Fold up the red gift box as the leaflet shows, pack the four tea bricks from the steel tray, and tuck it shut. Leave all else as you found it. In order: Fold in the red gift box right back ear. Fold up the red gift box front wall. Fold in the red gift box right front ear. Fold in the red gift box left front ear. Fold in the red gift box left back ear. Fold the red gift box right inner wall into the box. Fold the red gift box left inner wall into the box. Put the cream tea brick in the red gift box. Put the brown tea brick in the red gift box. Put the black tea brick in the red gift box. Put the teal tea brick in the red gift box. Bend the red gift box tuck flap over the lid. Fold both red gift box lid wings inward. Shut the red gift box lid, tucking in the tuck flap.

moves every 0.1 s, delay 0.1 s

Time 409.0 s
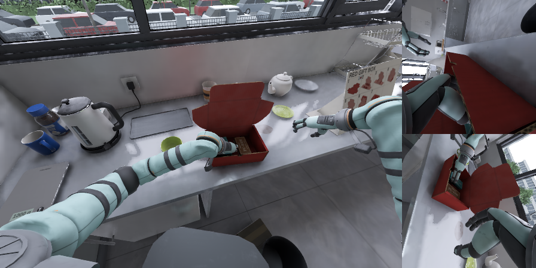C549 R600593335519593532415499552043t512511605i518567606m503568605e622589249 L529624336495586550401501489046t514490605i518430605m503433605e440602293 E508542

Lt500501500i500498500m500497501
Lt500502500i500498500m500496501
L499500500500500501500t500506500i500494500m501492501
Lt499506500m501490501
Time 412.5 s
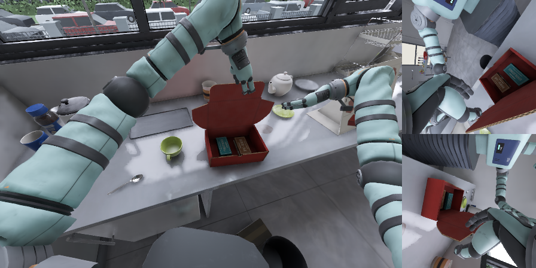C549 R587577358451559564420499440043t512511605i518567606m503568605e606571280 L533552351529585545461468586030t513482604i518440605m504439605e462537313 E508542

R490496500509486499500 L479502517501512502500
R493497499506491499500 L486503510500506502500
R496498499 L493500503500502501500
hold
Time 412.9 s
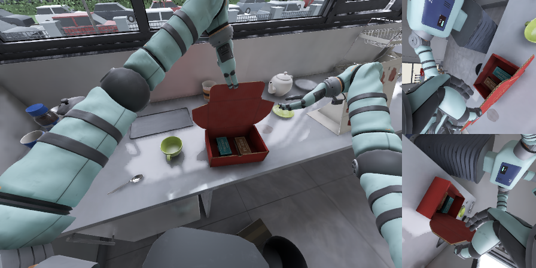C549 R583576358440553560432507427043t512511605i518567606m503568605e604568283 L526553357533585540475467591030t513482604i518440605m504439605e464535312 E508542

hold
hold
hold
hold
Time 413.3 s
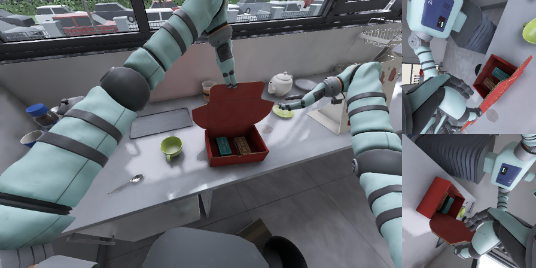C549 R583576358440553560432507427043t512511605i518567606m503568605e604568283 L526553357533585541475466591030t513482604i518440605m504439605e463535312 E508542

hold
R498498498 L498499498
hold
L498499498
R498498498
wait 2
L500505501
L503511504
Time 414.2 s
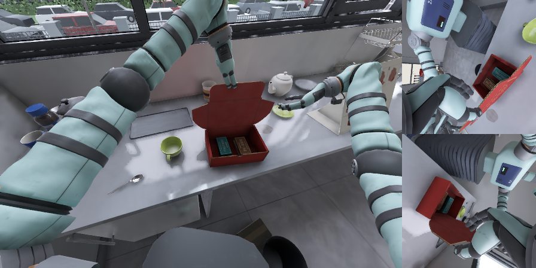C549 R583576358440553561432507427043t512511605i518567606m503568605e604568283 L526553357533585541475466591030t513482604i518440605m504439605e464536313 E508542

L504513505
L504512504t500498500i500502500m500502500
L501506501t500496500i500504500m500504500
L499501499501500500500
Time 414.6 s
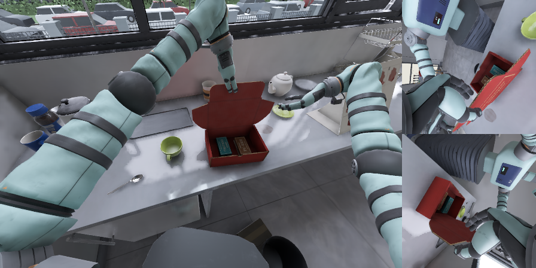C549 R583576358440553560432507427043t512511605i518567606m503568605e604568283 L528559360533585540475467591029t513481604i518441605m504440605e467537312 E508542

Lt500496500i500504500m500504500
Lt500497500i500504500m500504500
Lt500497500i500504500m500504500
Lt499497500i500504500m500504500
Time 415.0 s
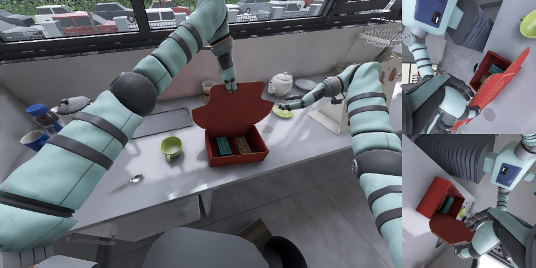C549 R583576358440553561432507427043t512511605i518567606m503568605e604568283 L528560360532585541475466591019t513477604i518446605m504445605e467537312 E508542

Lt499497500i500504500m500504500
Lt500497500i500504500m500504500
Lt500496500i500504500m500504500
Lt500496500i500504500m500504500
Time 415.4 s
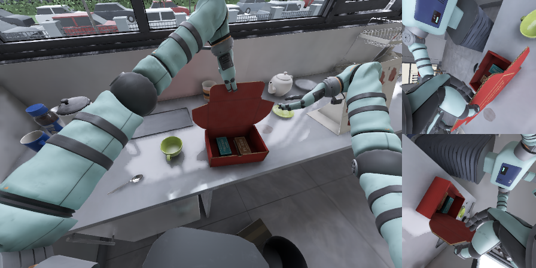C549 R583576358440553561432507427043t512511605i518567606m503568605e604568283 L528560360532585541475466591011t513474604i518450605m504450605e467537312 E508542

Lt500496500i500504500m500504500
Lt500496500i500505500m500505500
Lt500496500i500505500m500505500
Lt500496500m500505500
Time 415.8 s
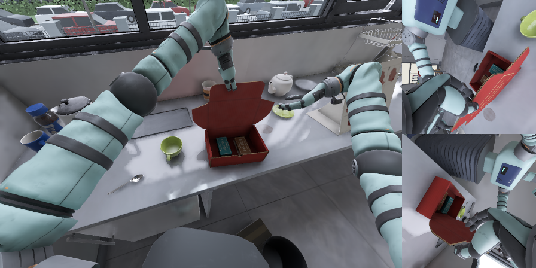C549 R583576358440553561432507427043t512511605i518567606m503568605e604568283 L528560360532585541475466591003t513470604i518454606m504454605e467537312 E508542

Lt500496498i500503498m500500499
Lt501490496i499505497m500501498
Lt502486494i499507496m500502497
L498498496502500500500m500503498
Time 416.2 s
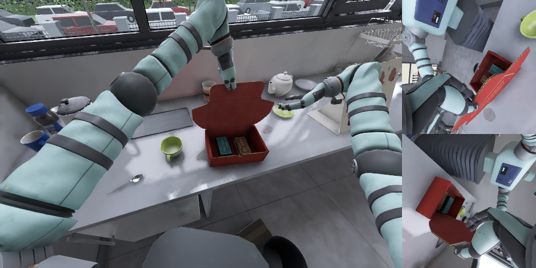C549 R583576358440553561432507427043t512511605i518567606m503568605e604568283 L528560360532585541475466591001t513469604i518455605m503455605e467537312 E508542

L499500488510500501500t501489496i500508497m500504498
L500502480520500503500
L501505476524500503500
L501507477525500503500
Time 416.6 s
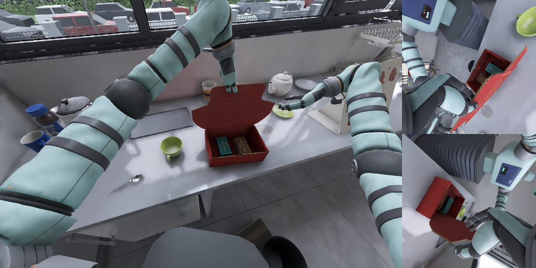C549 R583576358440553560432507427043t512511605i518567606m503568605e604568283 L529560355530576558476447582000t513469604i518456605m503455604e456545314 E508542

L500510482526500503500
L500513487526500503500t501487496m500502500e491524499
L499516491525500503500
L499520495525500503500t502485495i499504498m500499500
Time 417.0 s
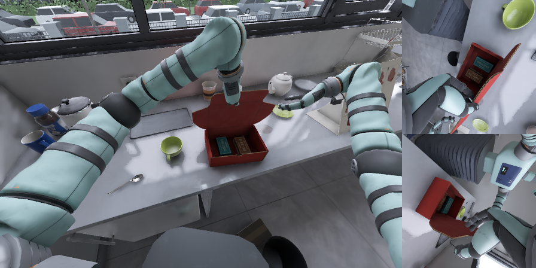C548 R583576358440553561432507427043t512511605i518567606m503568605e603568284 L530564349527549583479419555001t512471604i518458604m503458604e451555315 E508542

L499522498525500503500
L499523499525500503500i499502499
L499524502525500503500t504484495m500502500
L498525505525500503500t504486495
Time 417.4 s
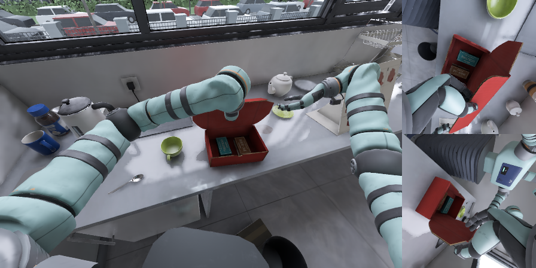C549 R583576358440553560432507427043t512511605i518567606m503568605e603568284 L530572348526516595483404521000t511469604i517459604m503456604e449566313 E508542

L498524508524500503500
L498522510521500503500m501504498
L498514507513500502500
L498505503505500501500
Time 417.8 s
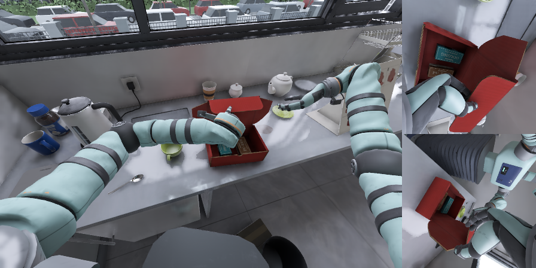C549 R583576358440553561432507427043t512511605i518567606m503568605e604568284 L529581352526485595487402488000t511468604i517458604m503455605e447573311 E508542

hold
L499500500
Lt503490497i500503499
L498500499t501496499i500501500m500502499
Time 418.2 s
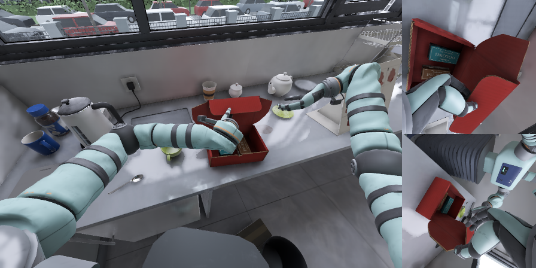C549 R583576358440553561432507427043t512511605i518567606m503568605e604568284 L529581352526483595487402486000t512468604i517458604m504455605e447573311 E508542

L498500498t500501500i500499500m500499500
L498500497t500501500
L497499495t500501500i500498500m500498500
L493497489t501501499i500497500m500497500
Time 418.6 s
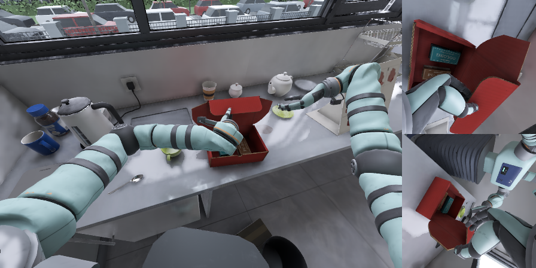C549 R583576358440553561432507427043t512511605i518567606m503568605e603568283 L529582350526483595487402486004t510472604i517457604m504454605e446574311 E508542

L488496482t502503499i500493500m500493500
L475494478t503506499i500489501m500490500
L462491478499499499500t503501500i500494501m500496500
L461492483495499495500t503505500i501492501m500494500
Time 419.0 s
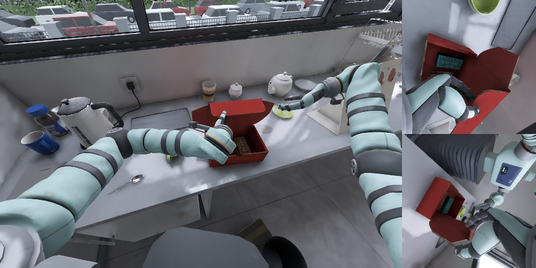C549 R583576358440553560432507427043t512511605i518567606m503568605e603568283 L519579341526484595487402487019t512479604i517448605m504446605e438577309 E508542

L468493490491499491500t503505500i501494500m500495500
L477494497486499487500t502506500i501494500
L484495503483498484500t500502500
L487496505482498483500t499501500i500495500m500496500
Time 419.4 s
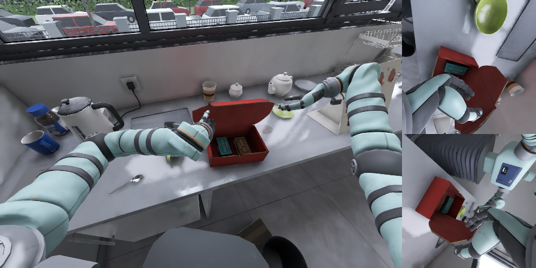C549 R583576358440553561432507427043t512511605i518567606m503568605e604568283 L509578340523499597468405506030t514484604i518442605m504441605e426577307 E508542

L487496504482499482500
R499498498 L487495504482499482500
L486496504482499482500t499502500i500497500m500497500
L486496505482499482500t499503500i500497500m500497500e480507488
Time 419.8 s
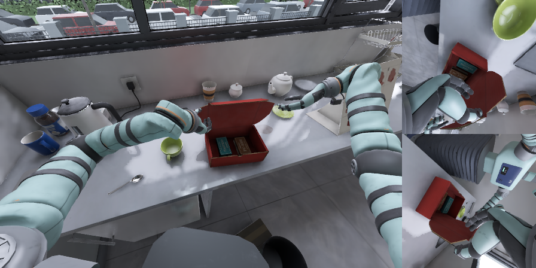C549 R583576358440553561432507427043t512511605i518567606m503568605e604568283 L503577342524520595444423530033t513484604i518438605m504438605e416577303 E508542

L487496505482499482500e483508488
L487496505482499482500e484507488
L487496505482499483500t500502500i500498500m500498500e485507488
L486497505482499483500t500503500i500497500m500497500
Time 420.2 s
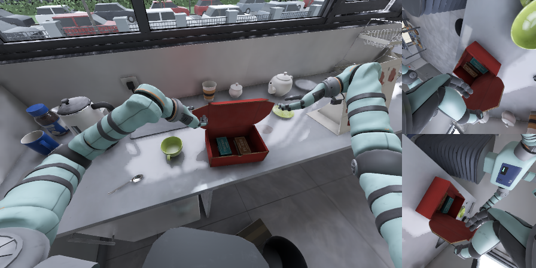C549 R583576358440553561432507427043t512511605i518567606m503568605e604568283 L498577344530539587426452547039t513486604i518435605m504435605e409580297 E508542

L487497505482499482500
L487497505483499483500
L488497505484500484500
L492498503490500489500
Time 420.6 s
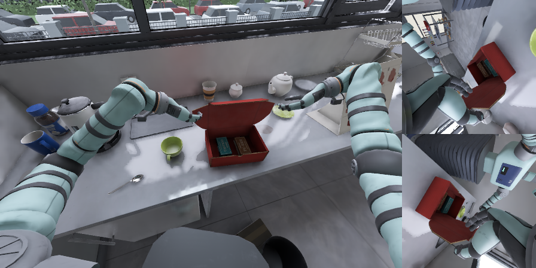C549 R583576358440553561432507427043t512511605i518567606m503568605e604568283 L492576346542552575417487555043t512489604i518433605m504433605e404583292 E508542

L497499500496499496500
L500498499499500499500
hold
hold
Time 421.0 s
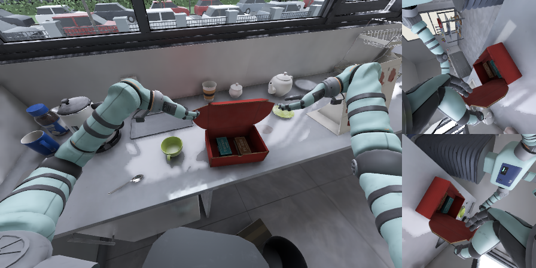C549 R583576358440553561432507427043t512511605i518567606m503568605e604568283 L492576347544553573417493555044t512489604i518433605m504433605e403584291 E508542

hold
hold
hold
L501499499
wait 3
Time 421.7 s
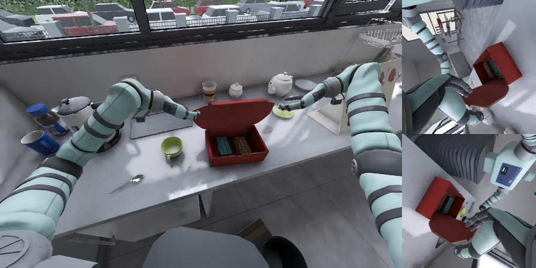C549 R583576358440553561432507427043t512511605i518567606m503568605e604568283 L492576347544553573417493555044t512489604i518433605m504433605e404584291 E508542

R484501508501499499500 L512501510501500501500
R469505516502499498500 L523505521501500502500
R472511513 L521511520
R481514507501501500500 L515514512501498501500
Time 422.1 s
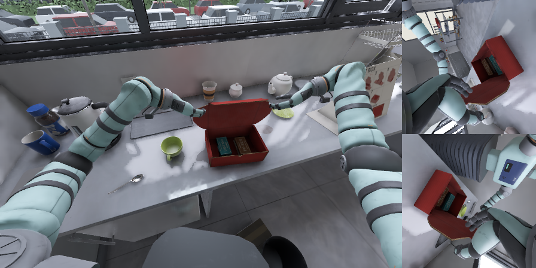C549 R574579363441553561433509426043t512511605i518567606m503568605e598569287 L499579354543553573417491555044t512489604i518433605m504433605e411584296 E508542

R487511502500507500500 L511512505501493500500e514513500
R490507498500513500500e495529491 L509508500500487500500e511513498
R494503496500519501500 L506503498500481499500e510510498
R496500496500524501500 L505499497500476499500e513511498
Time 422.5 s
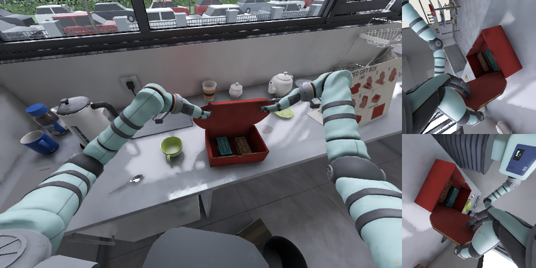C549 R570583364453553571420509440044t512511605i518567606m503568605e596581282 L503584356529553580408491539044t512489604i518433605m504432605e416589296 E508542

R496500494500526501500 L505499496500474499500
R495500493500526501500 L505500495500473500500
R494500492501526501500t502501500 L506500493501473500500
R494500491502526500500e487528482 L507500493502473500500t502498501m499500501
